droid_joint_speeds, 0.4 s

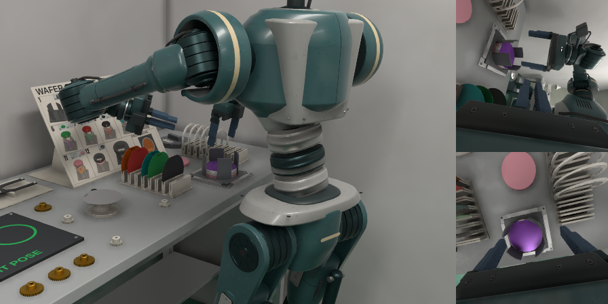R joints 67 42 -81 119 61 -86 -125, 413 -123 117, 20 6 -98, 35 -94 1, 110. L joints 64 30 -78 67 -36 83 -21, 442 38 175, -52 -81 -28, -33 -12 94, 12. Torso joints 485. Base. Camera -782 848 533, 74 -61 -29, -63 -77 4

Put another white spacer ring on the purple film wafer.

[-0.18, 0.46, 0.05, 0.16, -0.60, 0.66, -0.08, 0.00, 0.10, 0.44, -0.02, 0.65, -0.41, -0.34, -0.07, 0.89, 0.000, 0.000, 0.000, 0.000]
